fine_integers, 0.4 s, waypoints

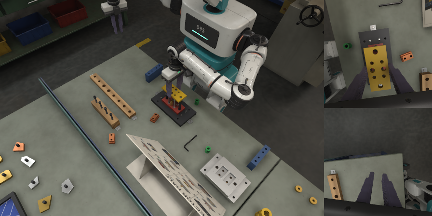R 331 -441 194, 1 0 -100, -97 26 -1, 22. L 374 68 137, 0 0 -100, 100 0 0, 56. Base. Camera 893 542 983, -39 -42 -82, -74 67 1
33072,-44086,19363,-19077,24852,-31,2204,37380,6766,13721,-22157,-22259,-72,5593,0,0,0

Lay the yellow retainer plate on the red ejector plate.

33051,-44095,19366,-19088,24853,-19,2204,37343,7043,13239,-22146,-22271,-75,4589,5,-4,1
